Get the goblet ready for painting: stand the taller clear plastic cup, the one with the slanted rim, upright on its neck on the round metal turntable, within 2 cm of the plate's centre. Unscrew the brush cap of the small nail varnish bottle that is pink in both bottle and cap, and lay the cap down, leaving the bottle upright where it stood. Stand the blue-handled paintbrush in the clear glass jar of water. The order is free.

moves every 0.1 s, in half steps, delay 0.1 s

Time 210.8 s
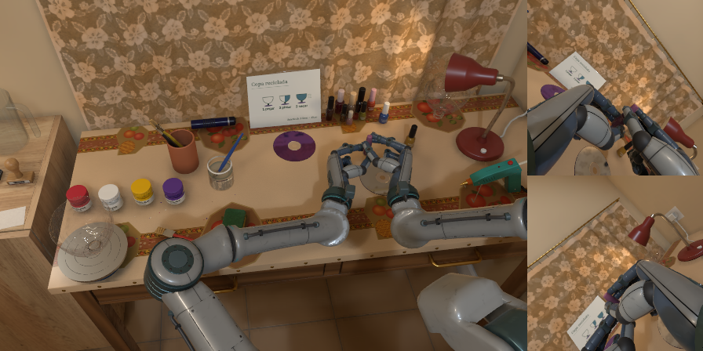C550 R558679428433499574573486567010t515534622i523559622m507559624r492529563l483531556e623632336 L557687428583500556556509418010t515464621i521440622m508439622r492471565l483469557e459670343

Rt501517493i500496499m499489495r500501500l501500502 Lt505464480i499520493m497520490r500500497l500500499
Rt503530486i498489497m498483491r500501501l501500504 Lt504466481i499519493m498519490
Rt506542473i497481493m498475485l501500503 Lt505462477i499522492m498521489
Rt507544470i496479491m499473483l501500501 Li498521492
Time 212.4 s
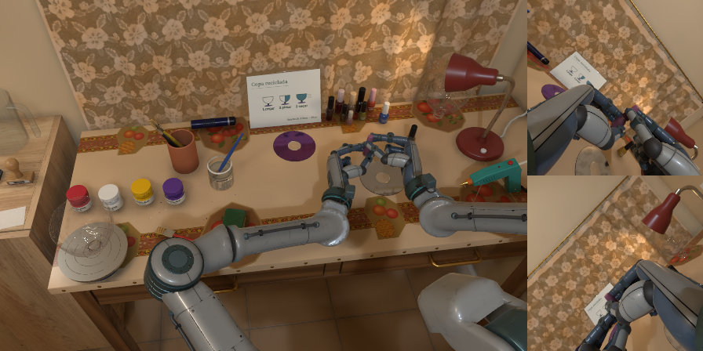C550 R559679429414500552551485585007t515535622i519557622m505557623r492529564l483530557e639639336 L557688428583500556556509418010t515465622i524441622m505440622r492471563l483469556e459670343

R498500501500498500500t504535481i502487496m499483491 L500500500502502499500t504465481i497516495m501518491
R500498500500494500500 L499500503503516501500t504467482i497515495
R501498502498488501500t502537478m497481489r500500499 L499500504501532502500t504463478i495517494m496521489
R499500504499486498500t504542474i498486495m495479488l501500501 L498500505501538502500t505459474i495519493m494523487l501500501
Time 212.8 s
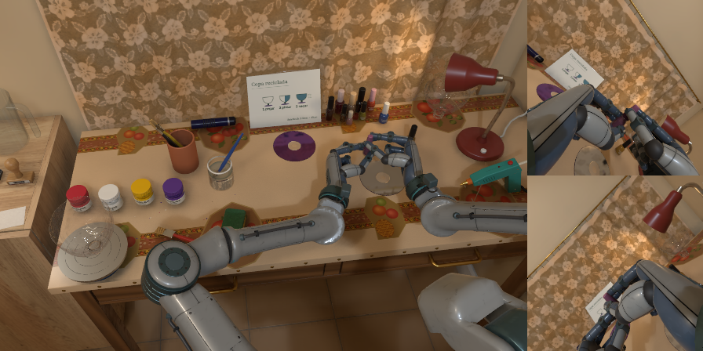C550 R559678429413500549549486586008t516534623i523556621m510557623r492529563l482531556e640640336 L557687429587499550549510414010t516466622i525441622m510440622r492471563l483469556e458671342

R499500504499486498500t504541474i498488495 L498500505501540502500t506457472i496520492m496523486
R499500503500486500500t503537479i499491497m498484492 L498502507501540504500i497522491m498522487
R501500502500488500500 L498502505501536504500i496521492m499521488
R501500502499492498500t503539477i498489496m498483491 L499502503501522502500i494518494
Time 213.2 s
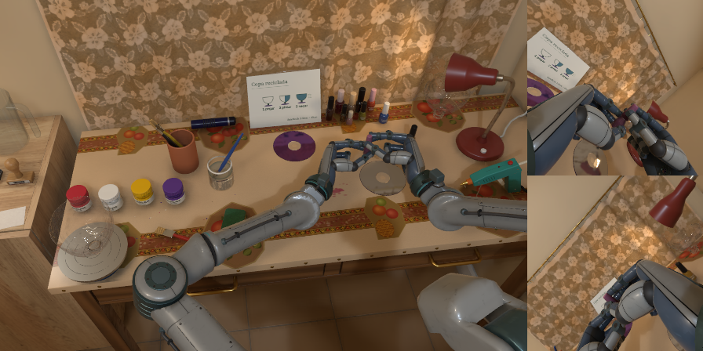C550 R559679429408501540540486591008t516533623i523556621m508556622r492529563l482531556e645643336 L557687429597500523523511403009t516466622i527442622m506441622r492471563l483469556e452679339

Rt504543473i498488496m496481490 L498502501501510502500
Rt506547468i497487495m495479488 Lt504456471i492516495
Rt506548466i497486494m496478487
R501500502500496500500 Li493517493m500520489
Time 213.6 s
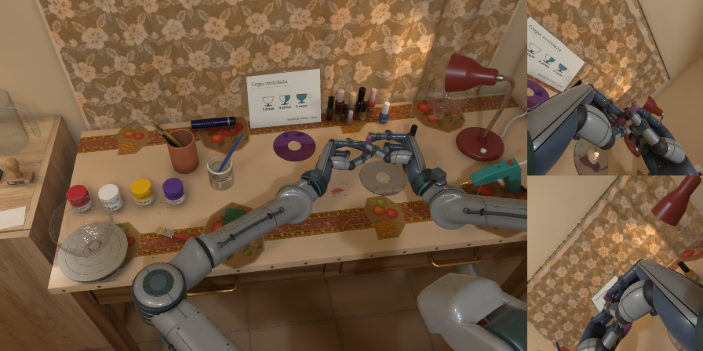C550 R559679429408501538538486591007t516533623i523555621m507556622r492529563l482531556e646644336 L557687429599501516516511402009t517466622i527442622m505441622r492471563l483469556e451685339

R499500504500482500500t506546469i498487495m498481489 L502498499500508500500
R499498504500468500500t504540476i499491497m499485492l501500500 L504498501500518500500i494520492
R502500506499462498500t504541475i499489496m499483491 L503502503501520502500
R504500507499464498500t505544470i498482493m501481489 L496506506501516502500t503467478i499525489m500517491
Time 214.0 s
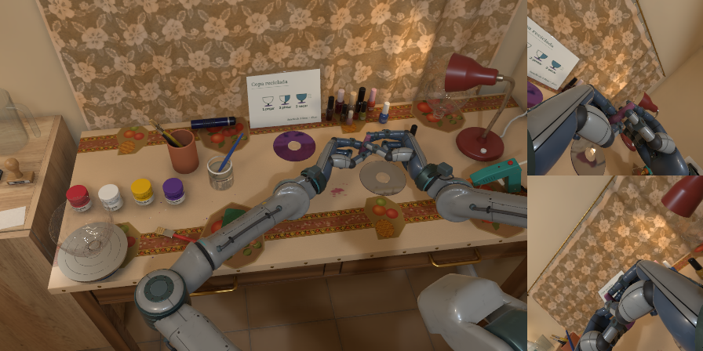C550 R558679429403501523523486596007t516535622i522558622m502556622r492529563l483531556e652650337 L558687429600501508508511401000t516456618i518443621m505447619r492471563l483469556e451692340

R506498506499478498500t505545469i498479492m503479488l501500501 L491504505500510500500t503469480i501527487m500513493
R507498502499492498500t505544469m501478487 Li500526488
Ri501479492 Lt502468479i497523490
R504496501i500481492m499478487 Lt502467478i496521491
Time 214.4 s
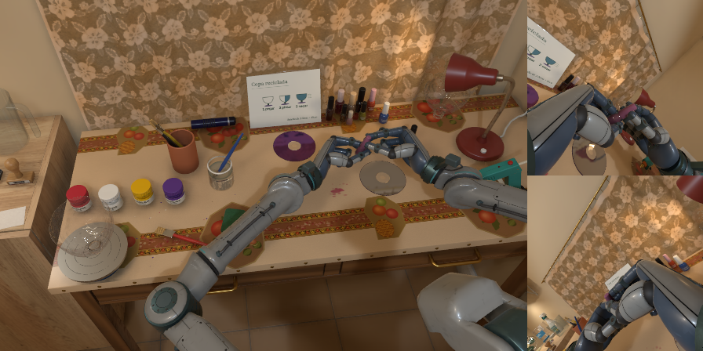C550 R558679430401503510509486599006t515536622i520557621m505556623r492529563l483531556e657660339 L557687429600502502502511401000t516457619i523445621m506449619r492471563l483469556e454705340

hold
Rt506544469i499483493 Li496518492m498511494
Rt503539477i496491497m499484491 Lt501474485i497514495m498508496
Rt500533482i496497499m499488494 Lt499481490i498510496m498505498
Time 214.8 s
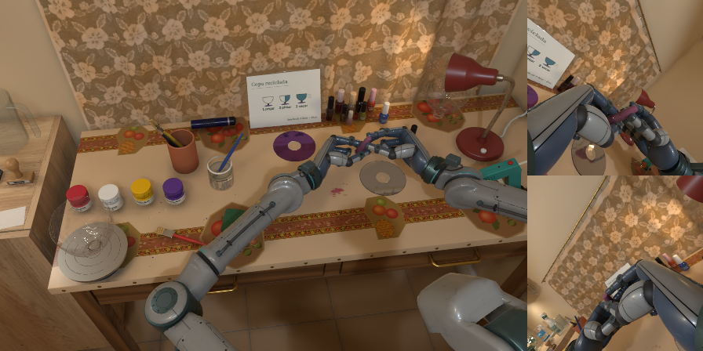C550 R558679430400503510509487599005t516534622i528554621m506555622r492529563l483531556e657661339 L557687429600502502502512401000t515457619i522444621m507448619r492471563l483469556e454705340

Rt499529486i496499500m499491496 Lt499486494i499509497m499503499
Rt499525488m499492496 Lt498489496i499507498m501501500
Rt500522490m501492496 Lt498492497i499506498m501500500
Rt500520492i499497499 Lt498493497
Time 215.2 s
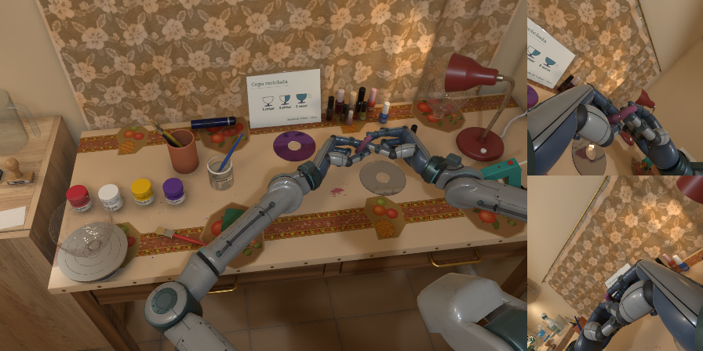C550 R558679430401503510509487599007t514535622i524558622m506557624r492529563l483531556e658661339 L557687429600502502502511401000t514457620i524442622m506446621r492471563l483469556e454705340

Rt500519492 L500500500t498494498i498508498
Lt498494497i498509497
hold
Lt498492497i499510497m499502500
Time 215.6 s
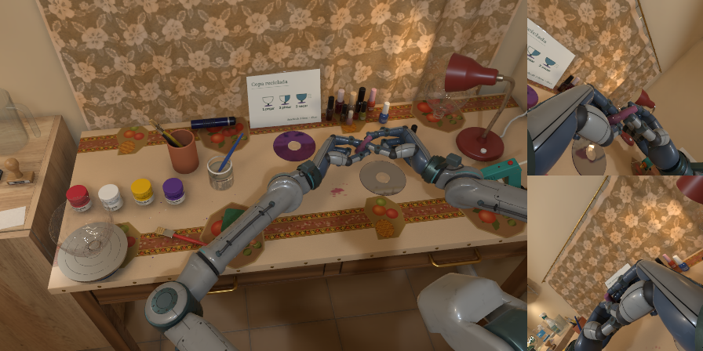C550 R558679430401503510509486599008t514535622i523558622m507557624r492529563l483531556e658661339 L557687430600502502502511401000t514458620i523443622m506446621r492471563l483469556e454705340

hold
Rt500518492i500498499m499492496 Lt499496499i499505499m500501500r500500499
Rt500518493 Lt500500499i499500500m501500500r500500501l501500500
Rt500517493 Lt500502499i499497500m501497499r499500500l499500500
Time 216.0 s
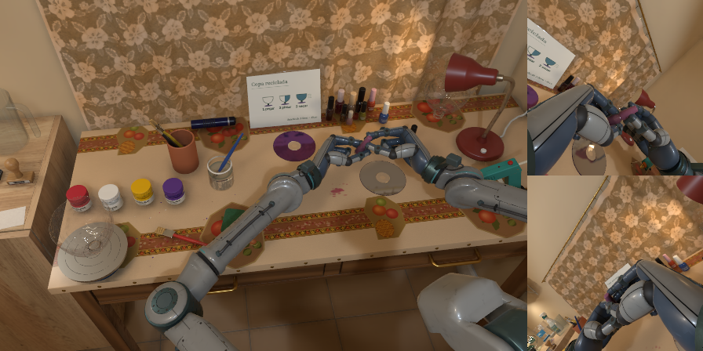C550 R558679430400503510509486599008t514535622i523558622m506558623r492529563l483531556e658661339 L557687430600502502502511401000t514459621i524443622m506446621r492471563l483469556e454705340

Lt500503500i500494501m500495500r500500499l499500500
Lt500513500i500490500m500487500r500500503l500500503
Rt500514495i500499500m499493497 Lt501519501i500481500m500480501r500499507l501500504
Rt500512496 Li500485500m500481501r500499506l501500506
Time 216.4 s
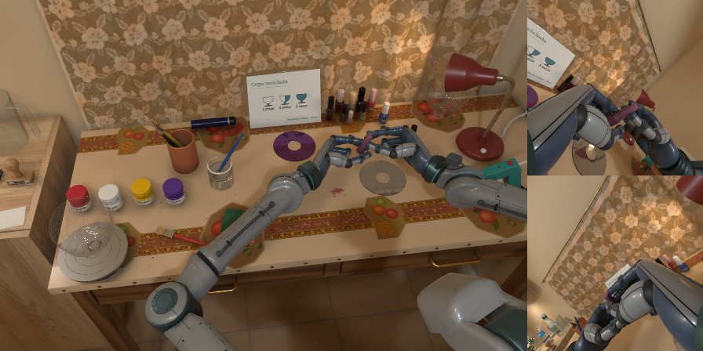C550 R559679430401503510509486599008t514536622i524558622m506559624r492529563l483531556e658661339 L557687429600502502502512401018t514467621i524434623m507436622r492471565l482469558e454705340

Rt500511496i500499500 Li500495500m500492501r499498509l500499509
Lt500503501i500502500m500500501r499498508l500499509
Rt501511496m500493497
Ll500500504
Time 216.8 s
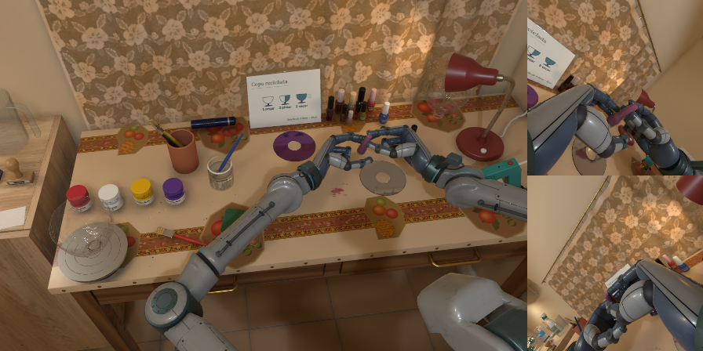C550 R559679430401503510509486599008t514536622i524559622m505559624r492529563l483531556e658661339 L557687429600502502502512401040t515480622i524424623m507424623r491469576l482468567e454705340

Ll500499502
Ll500499502
hold
L493500498
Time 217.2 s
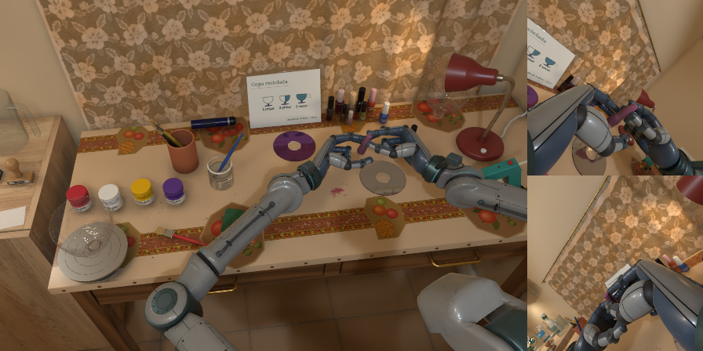C550 R559679430401503510509486599009t514536622i524560622m506559624r492529563l483531556e658661339 L557687429600502502502512401040t515480622i524425623m507425623r491468578l482468570e454705340

L478502497
L461502497500498500500
L443500494500494500500
L448498490500490500500
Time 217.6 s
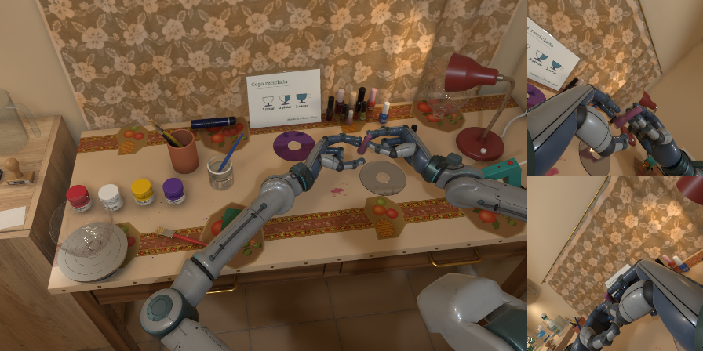C550 R559679430401503510509486599009t514536622i524560622m506559624r492529563l483531556e658661339 L550687429600502503503512401040t515480622i524425623m507425623r491468578l482468570e452707337

L471498489500486500500
L493496486500486500500
L497496484499486498500
R500500500500502500500 L490498484501484497500
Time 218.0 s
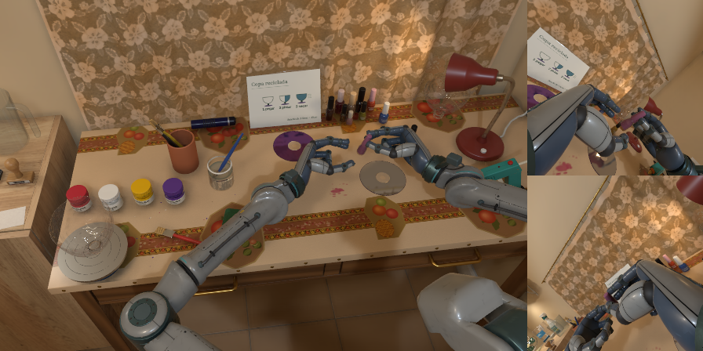C550 R559679430401503510509486599009t514536622i524560622m506559624r492529563l483531556e658661339 L545687426599502513513511401040t515480622i524425623m507425623r491468578l482468570e445698332

R499498498497508497500 L485498482499476498500
R496496495496514493500 L487500481499472498500e499412484
R497494492495522491500t501511496i499497499m500492496 L488500479500468500500e501432485
R497496492492530490500 L494502477498468501500e503454490
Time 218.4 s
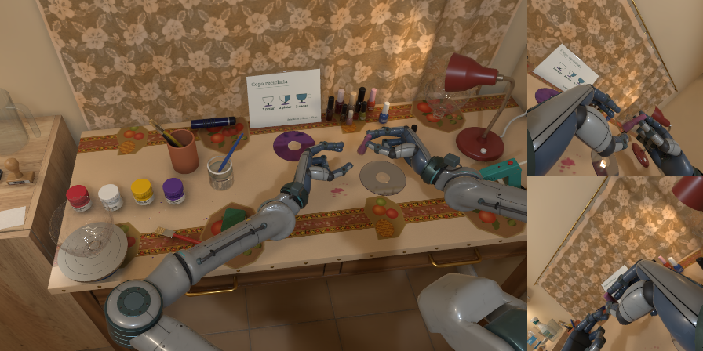C550 R558678429402506517516488598009t515536622i524560622m506559624r492529563l483531556e657657337 L542686423595499531531511405040t515480622i524425623m507425623r491468578l482468570e443679328

R498496494492534488500 L496502476498468501500e506470498
R501496496491534486500t501512496i499496499m500492497 L498502477498470501500
R501496496491534486500t501514495i499495499m500491497 L500502481498476501500
R499494496494534487500 L502500487500484500500
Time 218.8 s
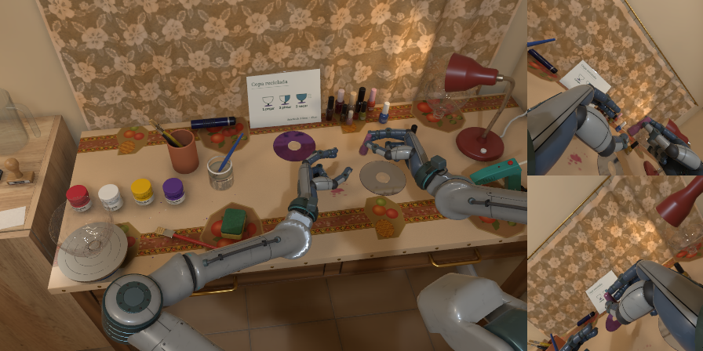C550 R559678429409516539538492592008t515536622i523560622m506559623r492529563l483531556e642637330 L540687419585500552552510415040t515480622i524425623m507425623r491468578l482468570e444672327

R497494497494534487500
R496496495492534488500m499490496
R496494495492534488500
R496494495492532488500e403478453
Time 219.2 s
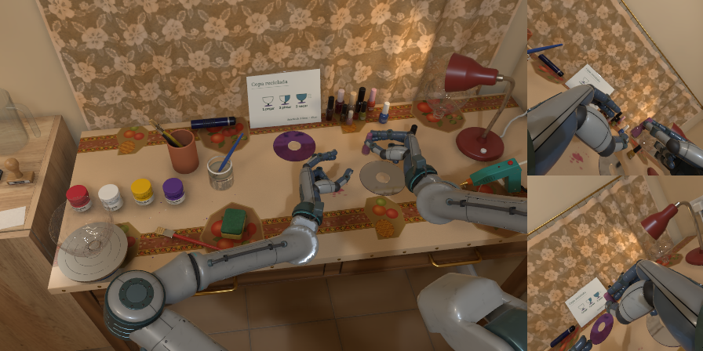C550 R559677429424526559559492580008t515536622i523559622m506558624r492529563l483531556e619623320 L540687418583500556556510418040t515480622i524425623m507425623r491468578l482468570e445670328

R497494497495524491500e451492475
R497498499496516493500e482498491
Rt500512495i500497499m500492496
Rt500510497m500493497
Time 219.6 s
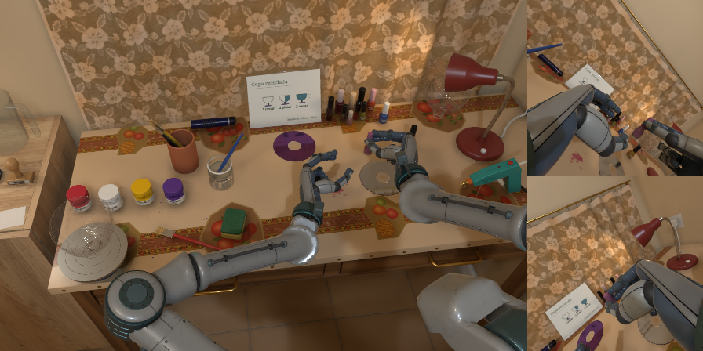C550 R559677428436533569571491570008t515536622i523559622m506558624r492529563l483531556e606620314 L540687418583500556556510418040t515480622i524425623m507425623r491468578l482468570e445670328

R499500498500502500500
hold
Rt500511496i500498500
hold
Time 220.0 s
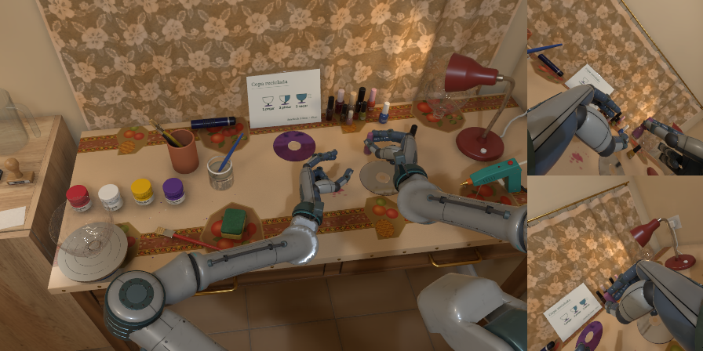C550 R559677428437533570572491569009t515535622i523559622m506558624r492529563l483531556e605620314 L540687418583500556556510418040t515480622i524425623m507425623r491468578l482468570e445670328

hold
hold
Lt512495501i501491500m500496500r500500501
Lt538476495i502473496m500482502r499495513l499498506
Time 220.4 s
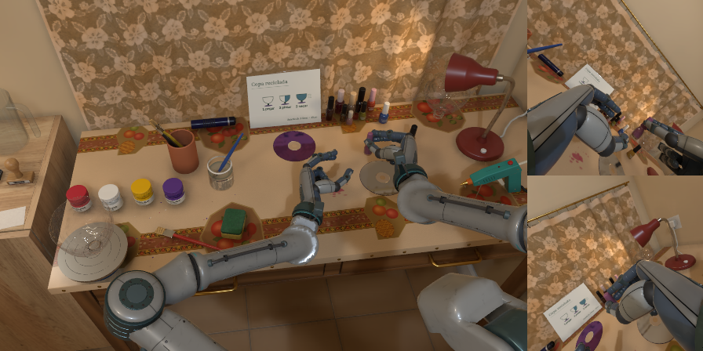C550 R559677428437533570572491569008t515535622i524560622m506558624r492529563l483531556e605620314 L540687418583500556556510418040t515480622i524425623m507425623r491468578l482468570e445670328

Lt551456480i503450483m499451493r495459538l493484524
Lt538440464i502448472m498437479r493420532l482449530
Lt503438456i501466477m498454479r493401497l480426511
Lt486457469m499475481l483435490
